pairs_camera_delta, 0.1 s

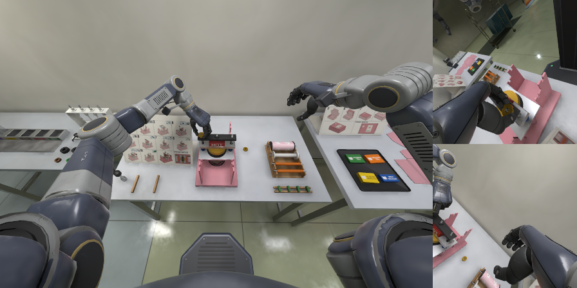R 270 -116 490, -6 40 91, -25 -89 37, 49, tips 15 15 124, 21 79 126, 4 79 126, -12 79 122, -27 81 109. L -73 -48 692, -1 62 79, -90 -35 27, 19, tips 23 -30 124, 24 -65 125, 6 -63 124, -10 -43 56, -22 -42 51. Base. Head 0 52. Camera 1511, 0 -61 -79

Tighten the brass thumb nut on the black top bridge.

R: position x=+0 y=+0 z=+0 grip=+1 thumb thumb_x=+0 thumb_y=+0 thumb_z=+0 index index_x=+0 index_y=+0 index_z=+0 middle middle_x=+0 middle_y=+0 middle_z=+0 ring ring_x=+0 ring_y=+1 ring_z=+0 little little_x=+0 little_y=+0 little_z=+0 | L: position x=+1 y=+0 z=+0 rotation rx=+0.0 ry=+0.3 rz=+0.6 grip=-13 thumb thumb_x=-1 thumb_y=-1 thumb_z=+0 index index_x=+0 index_y=+0 index_z=+0 ring ring_x=+0 ring_y=+0 ring_z=+0 little little_x=+0 little_y=+0 little_z=+0 | base forward=+0 left=+0 turn_left=+0.0 | head pan=-0.2 tilt=-0.1
